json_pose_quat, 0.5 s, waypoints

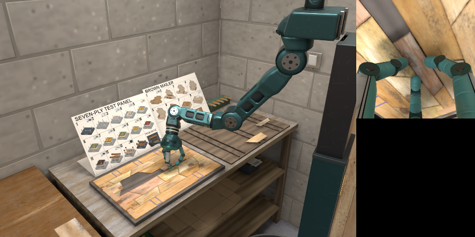R 522 172 39, 1 1 -100, 26 -97 0, 31, tips 0 -23 152, 22 13 153, -20 12 152. Base. Camera -203 1150 867, 51 -74 -44, -83 -56 -3
{"arm": {"position": [0.522, 0.172, 0.039], "rotation": [0.003, -0.992, -0.129, -0.007], "gripper": 0.031, "thumb": [0.000, -0.023, 0.152], "index": [0.022, 0.013, 0.153], "middle": [-0.020, 0.012, 0.152]}, "base": [0.000, 0.000, 0.000]}

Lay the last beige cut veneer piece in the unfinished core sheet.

{"arm": {"gripper": 0.044, "thumb": [0.000, -0.030, 0.152], "index": [0.026, 0.015, 0.153], "middle": [-0.026, 0.015, 0.152]}, "base": [0.000, 0.000, -0.001]}
